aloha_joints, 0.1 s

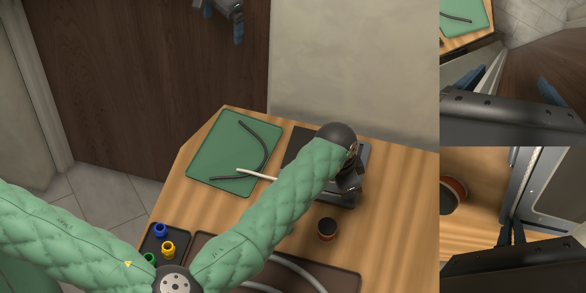R joints 60 66 -68 82 69 -72 42, 842 -654 32, 22 -11 -97, 42 91 -1, 7. L joints 79 6 -76 72 75 -98 63, 872 -162 175, 0 0 -100, 0 100 0, 110. Torso joints 675. Camera 81 -1197 1411, 36 48 -80, 78 -62 -3
[1.372, 0.113, -1.319, 1.255, 1.303, -1.716, 1.097, 1.00, 1.051, 1.146, -1.183, 1.439, 1.200, -1.261, 0.734, 0.06, 0.675]

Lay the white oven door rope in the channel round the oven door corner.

[1.372, 0.113, -1.319, 1.256, 1.303, -1.716, 1.097, 1.00, 1.045, 1.150, -1.176, 1.429, 1.242, -1.231, 0.551, 0.03, 0.675]
